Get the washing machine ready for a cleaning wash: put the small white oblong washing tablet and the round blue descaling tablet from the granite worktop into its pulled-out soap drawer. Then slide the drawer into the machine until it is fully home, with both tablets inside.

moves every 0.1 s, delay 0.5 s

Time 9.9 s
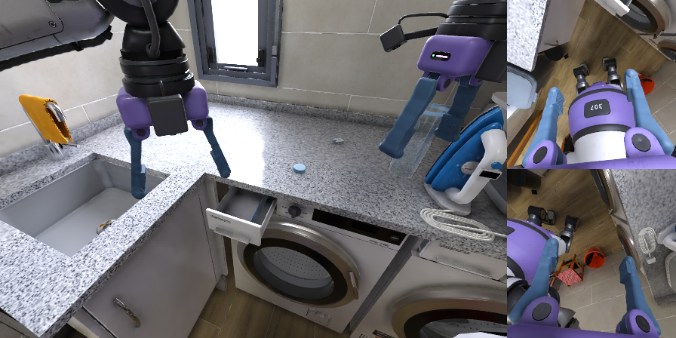C536 R559538316500600500592500538100e625496273 L475549309500600500593500538100e405514276

hold
R501500501
R502500504501502501500
R505499509501504504500
R509499515502506506500
R514500521502509507500
R517502526502511509500
R520506531502513510500
R522510535501515510500e513535510
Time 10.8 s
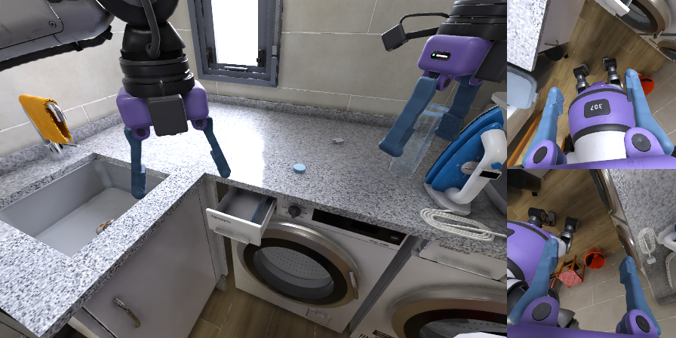C536 R560538318497600501593502535100e626498273 L475549309500600500593500538100e405514276

R523516539500516511500e511540514
R521523542499516511500e508544518
R518530544498516509500e503546523
R513537545496516507500e498545527
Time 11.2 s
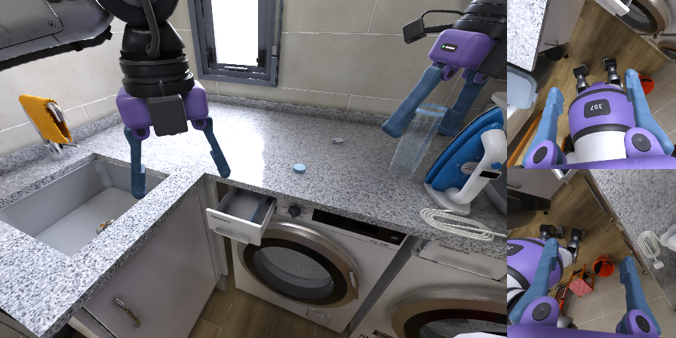C536 R567539330484599505597515520100e632510275 L475549309500600500593500538100e405514276

R505543546495515506500
R496547545494513504500e485542535 Le500500500
R486549543493511501500e478539540
R477546541494509498500e472532541
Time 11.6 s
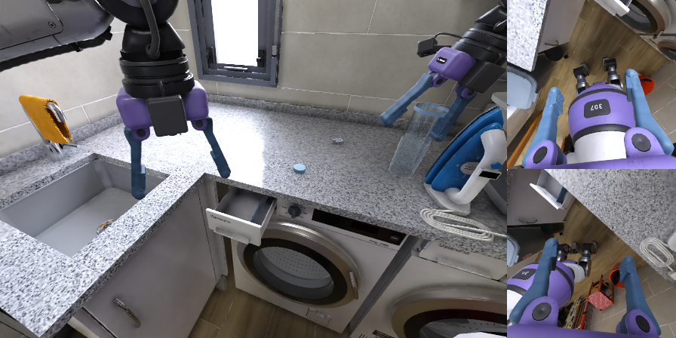C536 R576548348469595509595531496100e636529283 L475549309500600500593500538100e405514276

R470545538495507495500e469525538
R466540534496505493500e465517538
R463533531498504491500e462511537
R463527528500503489500e462505533
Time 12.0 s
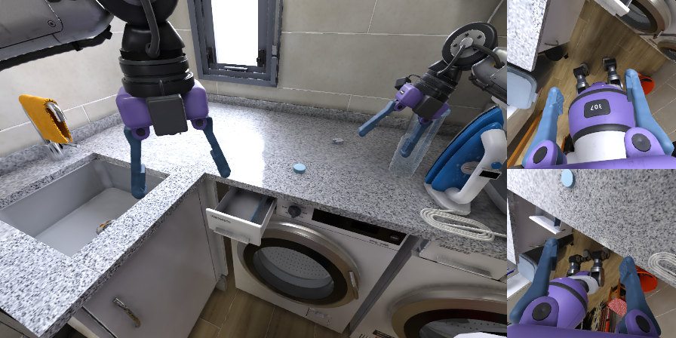C536 R575569368464593506590536474100e629548299 L475549309500600500593500538100e405514276

R465520525501502488500e462501529
R468513522503502488500e464497525
R471508519504501488500e467493521
R476504516505501489500e472493516
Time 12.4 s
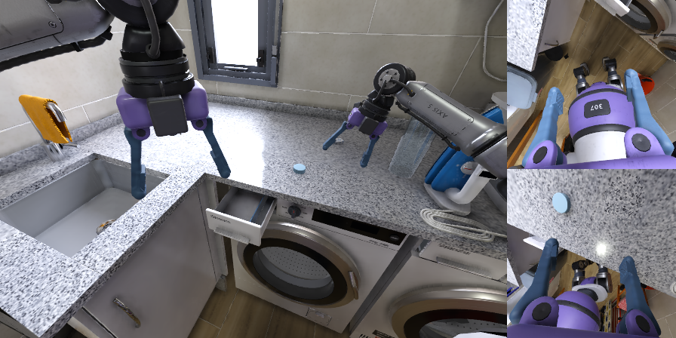C536 R561586383474596501590525464100e613557316 L475549309500600500593500538100e405514276

R481500513505501491500e477493512
R486499510504500493500e481495509
R491499507503500495500e487496506
R495499504e494497503
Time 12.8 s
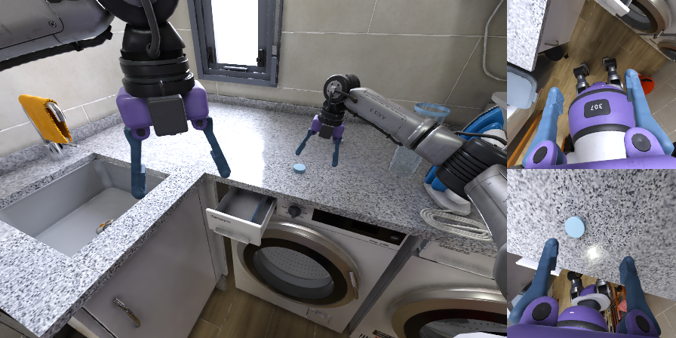C536 R546593393492600503592509462100e597555328 L475549309500600500593500538100e405514276

hold
hold
hold
hold
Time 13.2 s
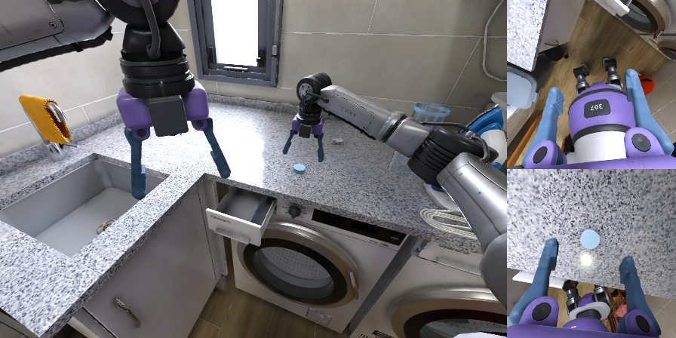C536 R540593398504600509592500462100e588553332 L475549309500600500593500538100e405514276

R502512500500500499466
R503523501
R502526502
R502525502
R501521501501500500500
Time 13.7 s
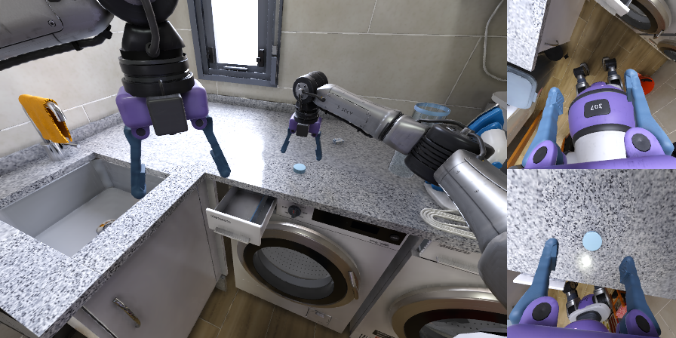C536 R539593398504599509592500462100e588552333 L475549309500600500593500538100e405514276

R501516501
R501509501
hold
hold
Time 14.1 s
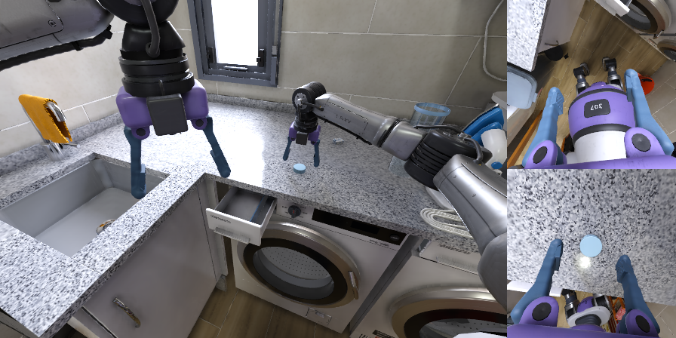C536 R540602399504599509592499462066e588556332 L475549309500600500593500538100e405514276

R499499500500500500466
hold
R500500500
hold
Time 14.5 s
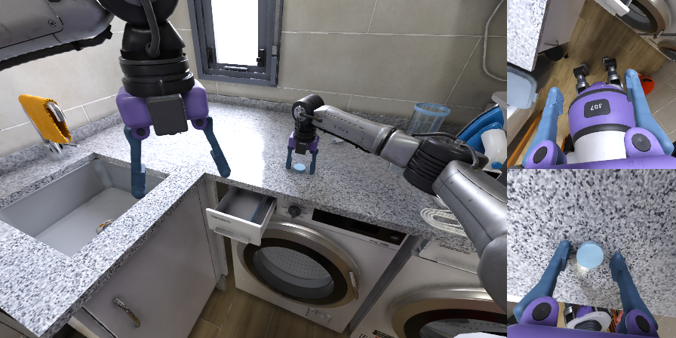C536 R541608399505599510592499462066e588558331 L475549309500600500593500538100e405514276

hold
hold
hold
R500500500500500500490
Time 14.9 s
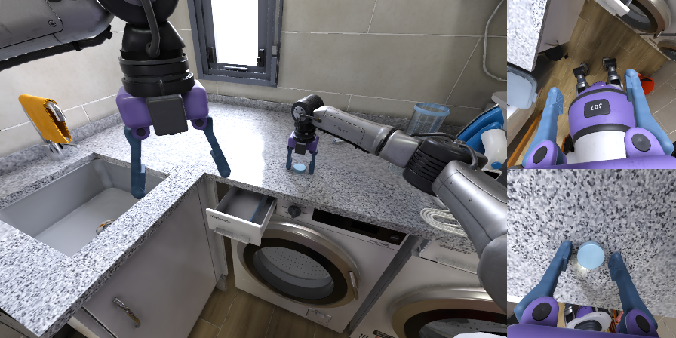C536 R540608399505599510592500462040e588558331 L475549309500600500593500538100e405514276

hold
hold
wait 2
R499488498
R496476496
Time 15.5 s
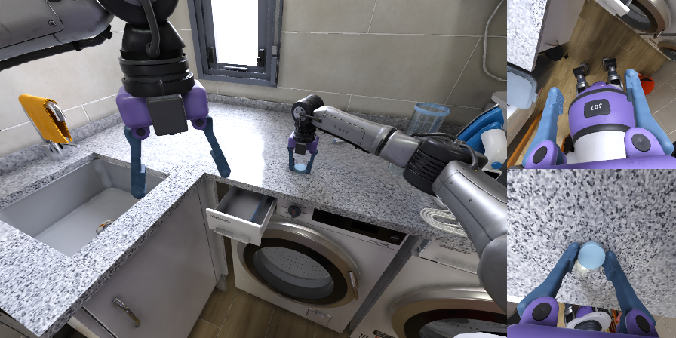C536 R541608399505599510592499462039e588558331 L475549309500600500593500538100e405514276

R488470492499500501500
R477472487
R466483481
R458495478499500500500
R455501477
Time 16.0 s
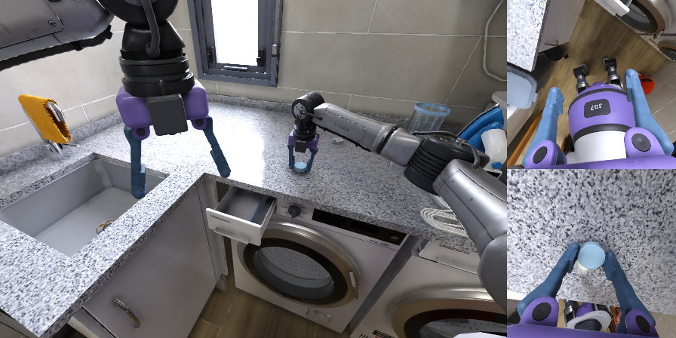C536 R540603398505599510592500462039e589556332 L475549309500600500593500538100e405514276

R454503477499500501500
R454503477
R454503476499500501500
R455503477
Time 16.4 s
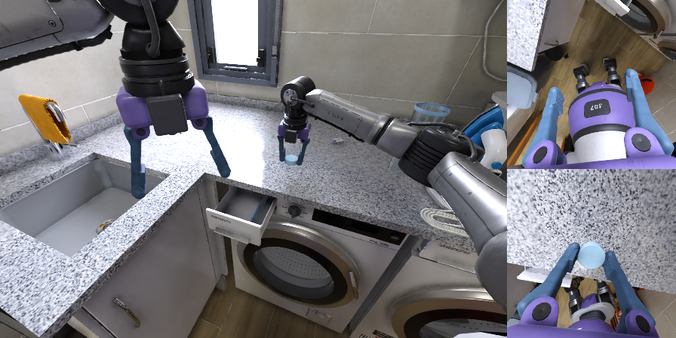C536 R526595391504600509592500462039e583554334 L475549309500600500593500538100e405514276

R456504477499500501500
R458508479
R463514481
R475527487499500500500
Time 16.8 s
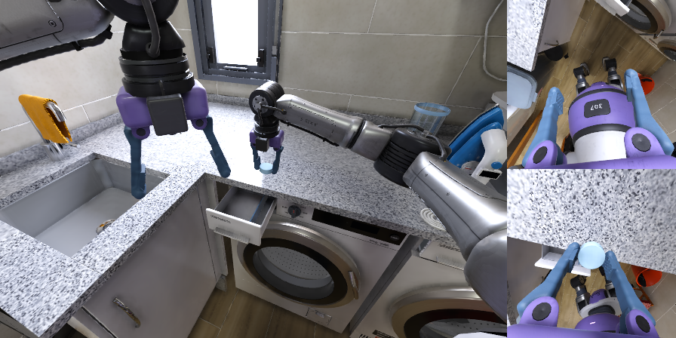C536 R505596380503600508592500462039e572556336 L475549309500600500593500538100e405514276

R487538494
R494543498500500501500
R498545499e499522494
R500545500e499523493
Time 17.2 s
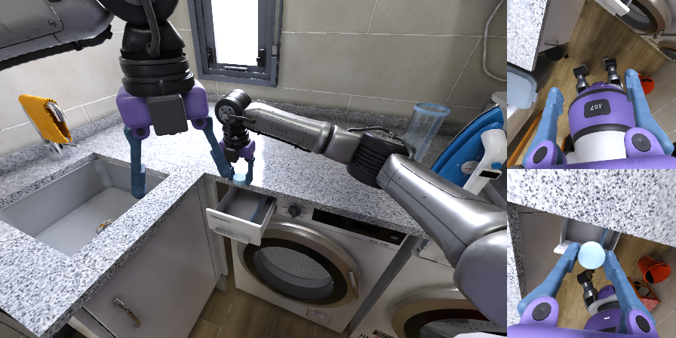C536 R486600371502600507592500462039e558558337 L475549309500600500593500538100e405514276

R500544500
R500539500
R500532500
R500524500
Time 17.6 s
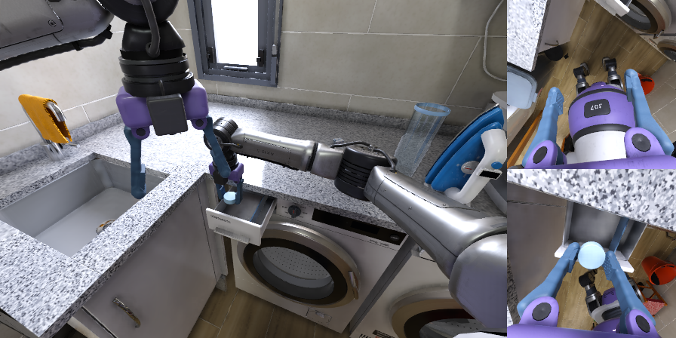C536 R483619369503600506592500461039e555567335 L475549309500600500593500538100e405514276

R501517500500500500513
R501510500
R500503500
hold
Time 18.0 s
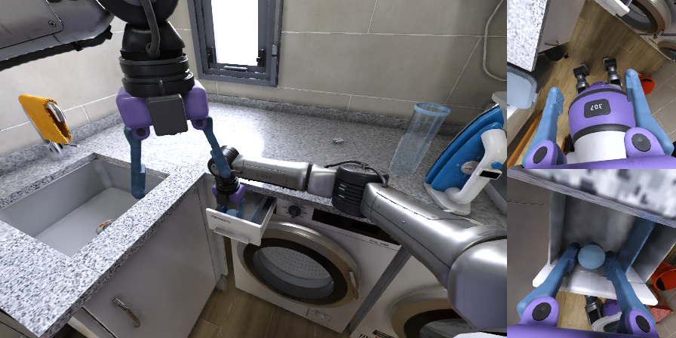C536 R483636369502600506592500461039e554574332 L475549309500600500593500538100e405514276

hold
hold
R500486500
R500471500
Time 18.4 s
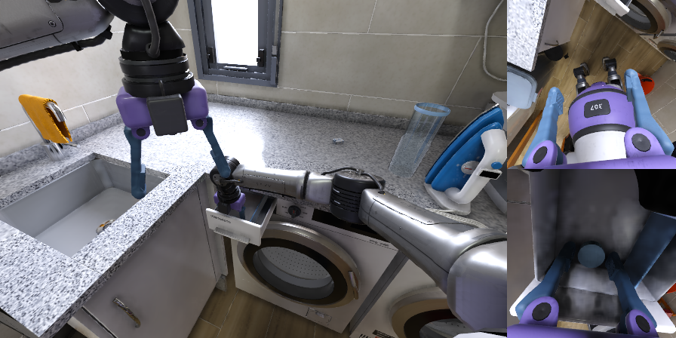C536 R483641369502600506592500461052e553576331 L475549309500600500593500538100e405514276

R500458500501500500500
R501451500
R500447500501499499500
R501447501503498499500
R503448502506498499500e502479506
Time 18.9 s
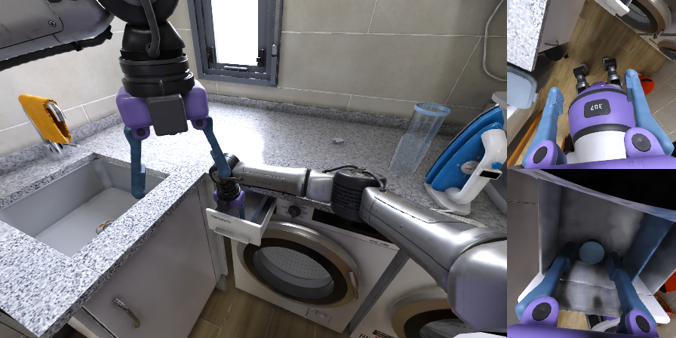C536 R483635369502600506592500461052e554573332 L475549309500600500593500538100e405514276

R507452505507497498519
R519465513508496498500
R531479522508496498500
R539491527508496498500
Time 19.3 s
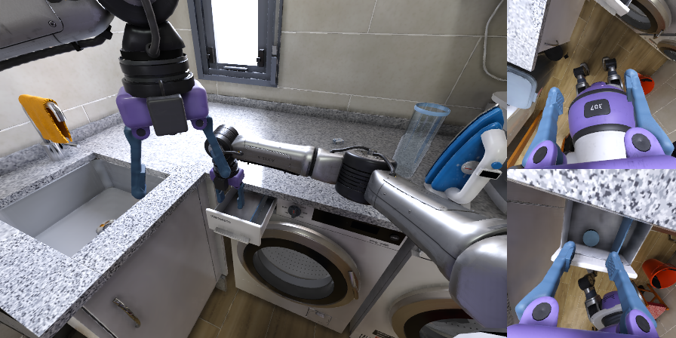C536 R483612369503599510593501463052e557563336 L475549309500600500593500538100e405514276

R543497530508496498500
R545500531508497498500
R545500531508497498500
R545500530508496498500
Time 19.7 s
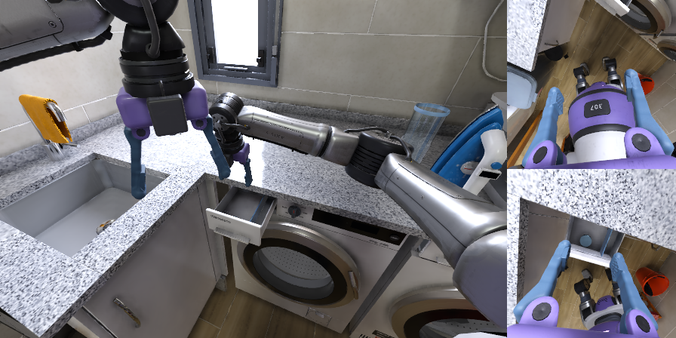C536 R491596375504597522595503468071e564556337 L475549309500600500593500538100e405514276

R545499531508496498500
R545499531508497498500
R545499530508497498500
R545499530508497498500
